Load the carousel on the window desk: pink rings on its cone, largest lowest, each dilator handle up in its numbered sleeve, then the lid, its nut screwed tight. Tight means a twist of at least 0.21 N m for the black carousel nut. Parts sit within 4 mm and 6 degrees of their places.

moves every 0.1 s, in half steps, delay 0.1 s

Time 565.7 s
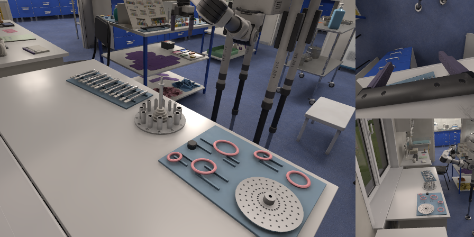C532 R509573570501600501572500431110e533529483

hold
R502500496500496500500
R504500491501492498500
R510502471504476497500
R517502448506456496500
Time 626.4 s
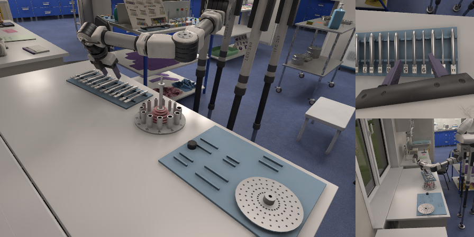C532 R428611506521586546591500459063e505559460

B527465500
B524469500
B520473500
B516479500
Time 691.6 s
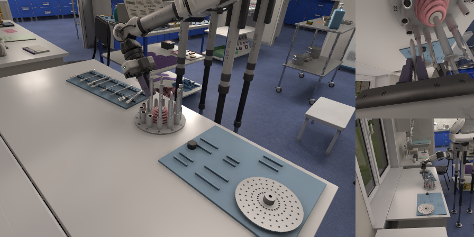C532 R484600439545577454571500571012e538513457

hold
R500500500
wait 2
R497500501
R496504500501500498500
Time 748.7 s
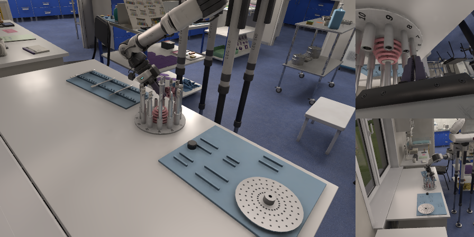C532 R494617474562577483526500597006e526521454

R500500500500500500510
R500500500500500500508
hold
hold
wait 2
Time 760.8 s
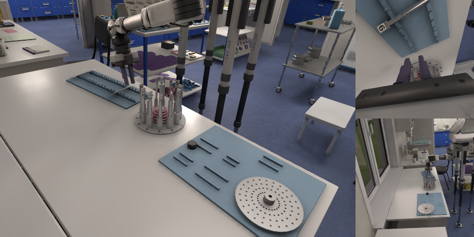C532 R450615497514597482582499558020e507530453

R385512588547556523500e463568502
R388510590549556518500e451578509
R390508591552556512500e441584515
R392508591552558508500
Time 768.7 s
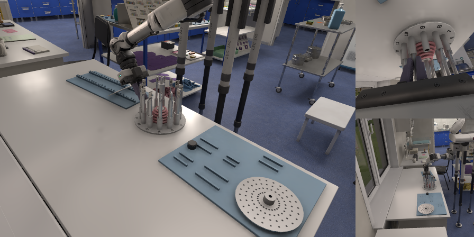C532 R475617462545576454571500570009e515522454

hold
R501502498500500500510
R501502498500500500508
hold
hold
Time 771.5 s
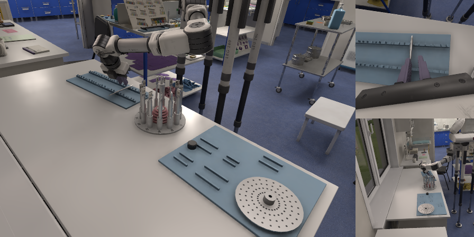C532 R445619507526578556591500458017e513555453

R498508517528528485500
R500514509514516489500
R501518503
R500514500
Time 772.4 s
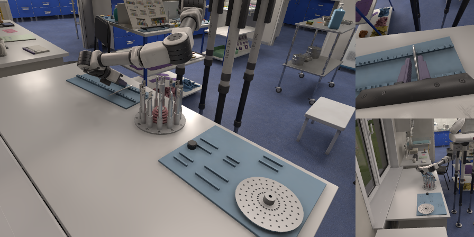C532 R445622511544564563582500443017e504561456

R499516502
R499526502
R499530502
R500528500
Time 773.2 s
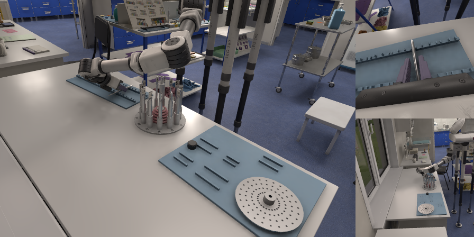C532 R445630511544564563582500442020e503565457

hold
hold
R500500500500500500480
hold
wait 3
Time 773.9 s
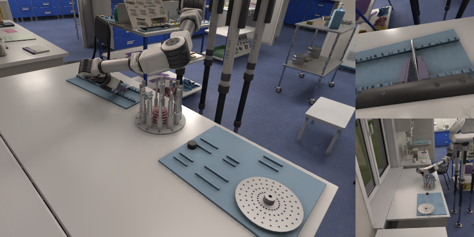C532 R445630511544564563582500442008e503565457

hold
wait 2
R500488500
R500476500499500502500
R499462497496496503500
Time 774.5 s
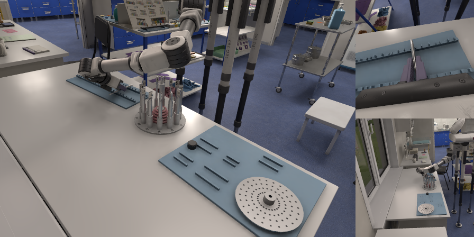C532 R445628511544564563582501442008e504563456

R500456491491490504500
R499460475479476510500
R498468459469464518500
R498468441459454520500
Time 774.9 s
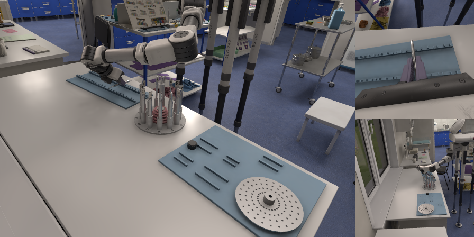C532 R444620506529576559590500456008e514555453

R496466431452448516500
R497466425447446512500
R503466426447446507500
R514466431447448503500
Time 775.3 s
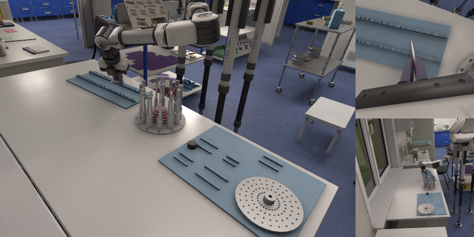C532 R444613491503595533600500493008e529538452

R525466441445448497500
R537468449446446491500
R547470459448446488500
R559474467449446481500e476424517
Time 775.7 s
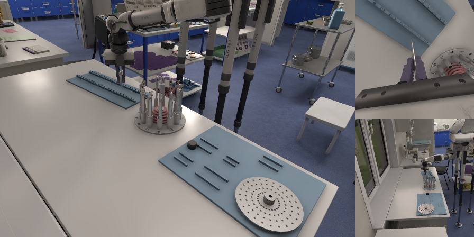C532 R451606480502600495595500532008e531518455

R567476473451446478500e466462510
R568478480454446471500e452478503
R565482486458446468500e431478504
R561488486461450465500e427484504
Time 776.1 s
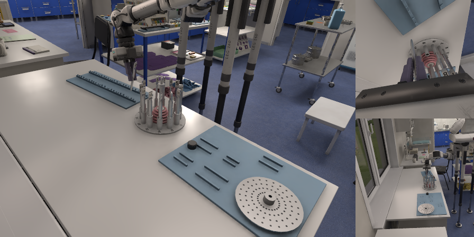C532 R465602475528590468576500565008e522510457

R558494482470456467500e439490505
R556500477481468475500e477496502
R553504470489482486500
R541504476496492494500
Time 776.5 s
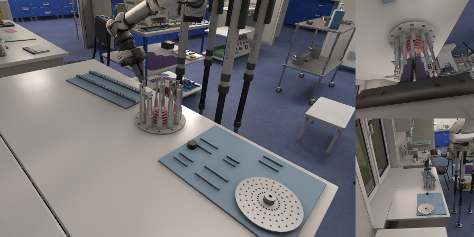C532 R477601470551578463558501581008e516509457

R525502486
hold
hold
hold
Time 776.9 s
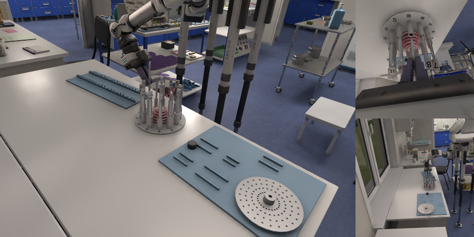C532 R480602468552577463557500582008e519508457

hold
R501504503501502498500
R501512503
R500520500
R500526500
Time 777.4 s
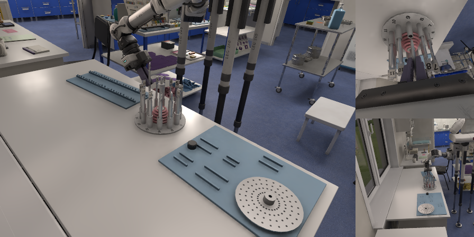C532 R480604469552577463558499581008e518510457

R499532502
R500538500
R498542499
R500542500
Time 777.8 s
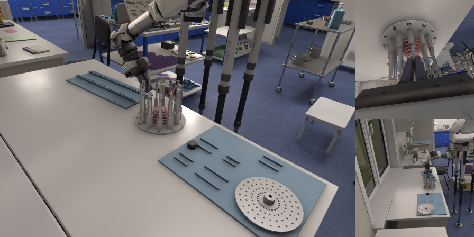C532 R480612469552577463558499581008e515515455

R500538500
R500526500
R500514500
hold
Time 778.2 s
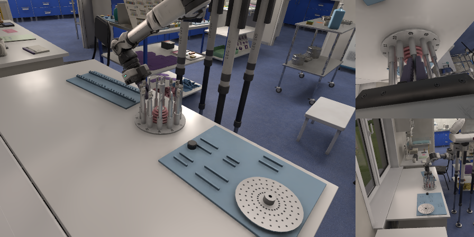C532 R480618469552577463558499581008e513519454

hold
R500502500500500500510
R500502500500500500508
hold
hold
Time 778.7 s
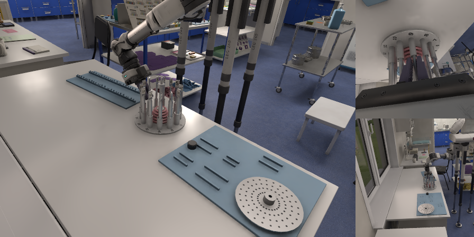C532 R480618469552577463558499581018e513520454

hold
hold
hold
hold
R494490504
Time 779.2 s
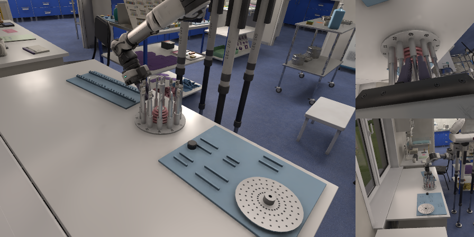C532 R480618469552577463558499581016e513520454

R486478511
R472458520
R462446526
R467454517499496502500
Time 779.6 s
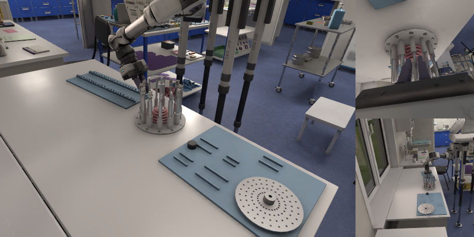C532 R475610472552577463558499581016e510516456

R475474496503492504500
R478494454508480511500
R477506415511468519500e560516492
R471512387512458526500
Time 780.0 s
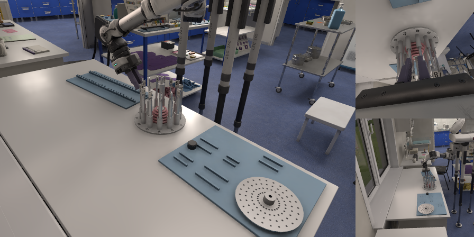C532 R469607464551582474546500589016e515515455

R468514375512454530500
R465512369508452533500
R463512368505452534500
R462512365503452535500
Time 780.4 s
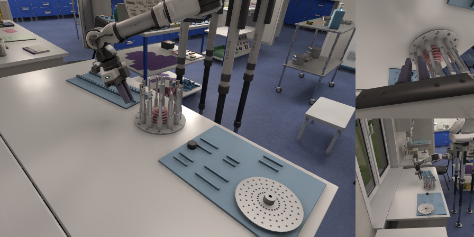C532 R461610437536593495513500599016e524523453

R465512364500452536500
R472512363496450536500
R487514364493450537500
R524514376491456531500
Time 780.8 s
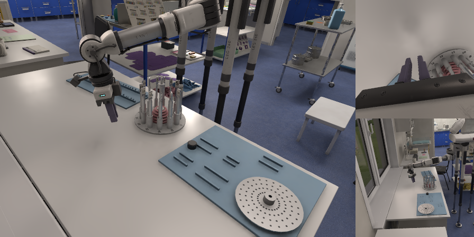C532 R455612409512599503477499597016e524532452

R562512393490466524500
R596510414493480514500
R619510432
R630512444
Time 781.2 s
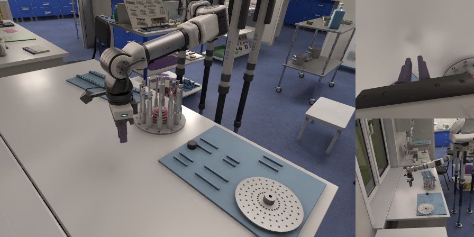C532 R474614389500600500461500592016e535537453

R634512451
R635510453
R633508457
R630508468
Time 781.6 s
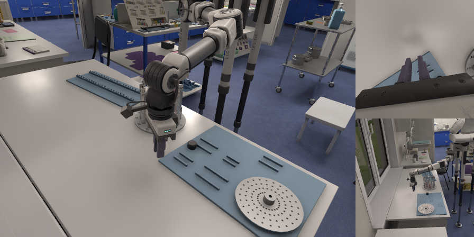C532 R502617379500600500462500592016e546539456

R623508483
R602506502
R574502517
R542500519
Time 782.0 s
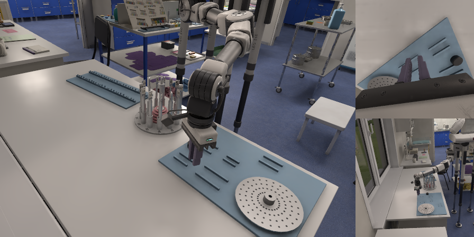C532 R523618378500600500462500592016e558539460

R521500512
hold
R502500501
hold
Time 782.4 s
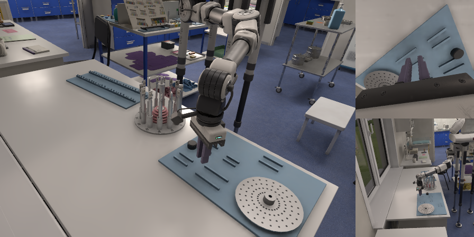C532 R526618380500600500462500592016e560539461

hold
B500502500
B498506500
B496514500
B495521500
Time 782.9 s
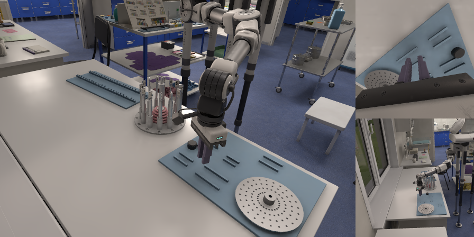C532 R528618379500600500462500592016e563539460

B493528500
B492533500
B491537500
B490540500
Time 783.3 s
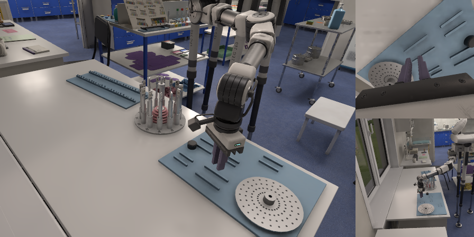C532 R540618372500600500462500592016e574539453

B490541500
B490541500
B490539500
B491535500
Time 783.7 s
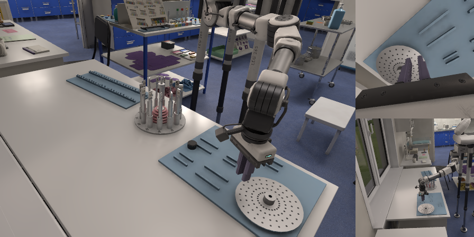C532 R555618363500600500462500592016e590539444

B492531500
B494526500
B495520500
B497512500
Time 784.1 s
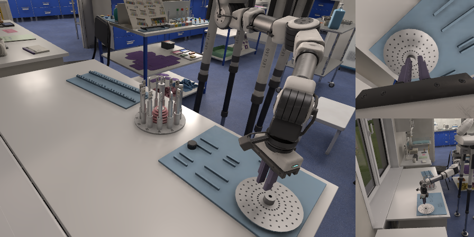C532 R566618357500600500462500592016e600539439

hold
hold
hold
hold
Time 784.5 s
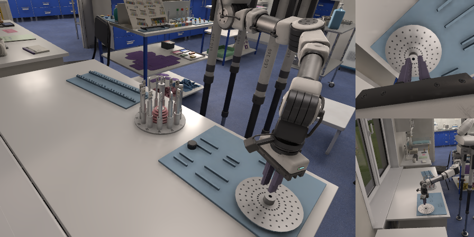C532 R566618357500600500462500592016e601539438

hold
hold
hold
R507500499500500500522
R514500498
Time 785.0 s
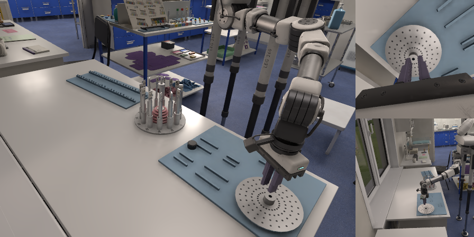C532 R567618357500600500462500592016e601539438

R521500499
R519500498
R512502499
R504506500
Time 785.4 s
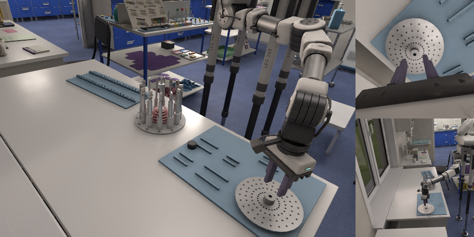C532 R571618356500600500462500592038e602539439

R500516500
R500526500
R500536500
R500542500
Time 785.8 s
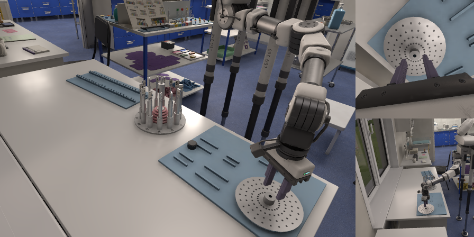C532 R571623356500600500462500592038e602542439

R500540500
R500536500
R501522498
R500512500
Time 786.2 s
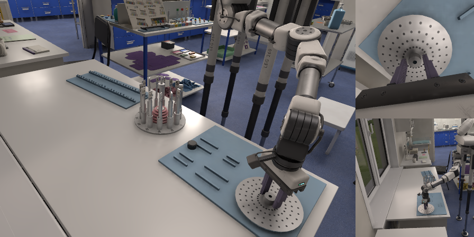C532 R571630356500600500462500592038e600546438

hold
R500502500
hold
hold
R500502500500500500462
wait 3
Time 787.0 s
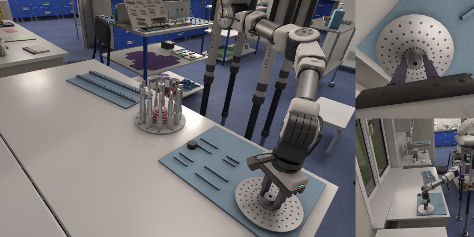C532 R571630356500600500462500592038e600546438

hold
hold
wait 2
R500488500
R500472500
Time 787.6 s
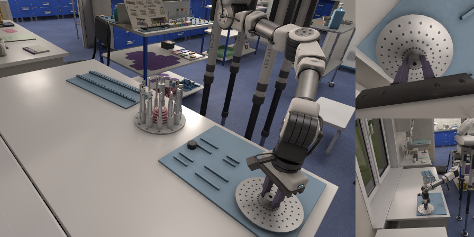C532 R571630356500600500462500592028e601546438

R499436502
R495410506
R483408521
R466428541
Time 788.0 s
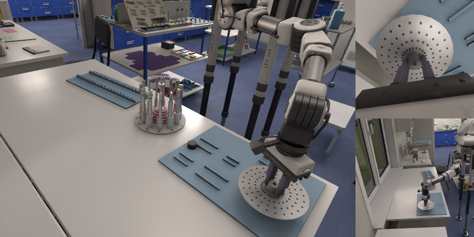C532 R569615358500600500462500592028e604537440

R450448564
R435458582
R427464593
R423464596
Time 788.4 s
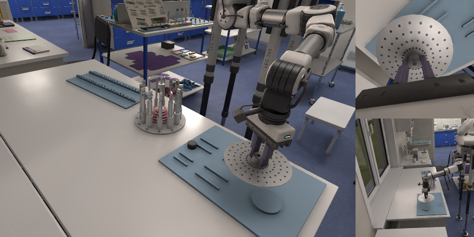C532 R557605374500600500462500592028e611527445

R425464597
R424464594500500500500
R424464594
R423464596
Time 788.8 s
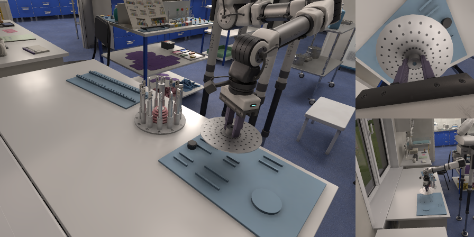C532 R541598394500600499462501592028e612518448

R423464596
R421464595
R421464595
R424464594e477502484
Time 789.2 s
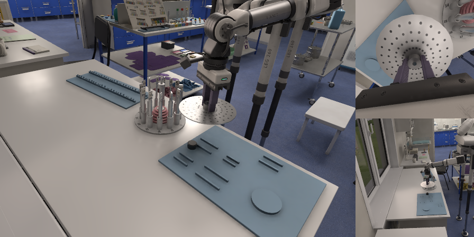C532 R526590415500600500461500592028e608511448

R430466586e475512479
R440472575
R459480551
R477488529
